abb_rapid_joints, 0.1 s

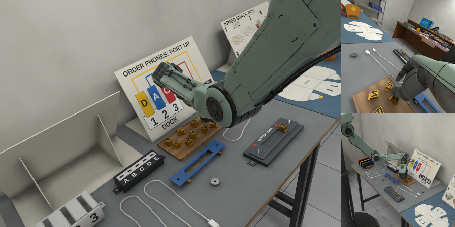R joints 31 30 56 -35 -107 136, 463 -388 61, 1 -21 -98, -98 -21 3, 10, tips 20 35 149, 20 77 150, 8 53 90, -13 49 80. Torso joints 752. Base. Camera 115 357 660, 48 -68 -56, -86 -49 -14
MoveAbsJ [30.7,30.4,56.1,-35.2,-107.3,136.3], vmax, fine, tool0;
g_MoveTo 10.4;
Set_thumb [19.5,35.5,148.5];
Set_index [20.5,77.4,150.3];
Set_middle [8.2,52.6,89.7];
Set_ring [-13.3,48.6,79.7];
Set_torso [752.0];
Set_base [0.0,0.0,0.0];

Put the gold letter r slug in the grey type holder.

MoveAbsJ [31.3,31.5,53.6,-35.2,-105.7,136.5], vmax, fine, tool0;
g_MoveTo 10.7;
Set_thumb [19.6,35.6,148.5];
Set_index [20.2,77.2,150.2];
Set_middle [7.4,52.4,89.5];
Set_ring [-13.3,48.4,79.3];
Set_base [-0.1,0.0,0.0];
